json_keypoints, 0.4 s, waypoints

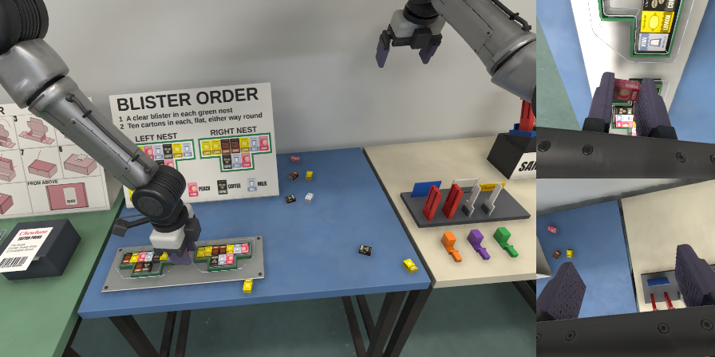R 269 -135 324, 37 0 -93, 0 -100 0, 94. L -37 395 54, 0 -1 -100, 99 -17 1, 25. Base. Camera -456 207 576, 78 0 -63, -6 -100 -6
{"right": {"points": [224.1, -134.8, 434.8, 268.9, -78.0, 323.4, 269.0, -192.0, 323.6]}, "left": {"points": [-38.0, 396.0, 174.5, -15.5, 391.3, 54.6, -59.5, 398.8, 54.4]}, "base": [0.0, 0.0, 0.000]}

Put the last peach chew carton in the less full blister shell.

{"left": {"points": [-40.1, 461.4, 167.2, -19.9, 461.0, 47.3, -59.7, 461.6, 47.1]}}
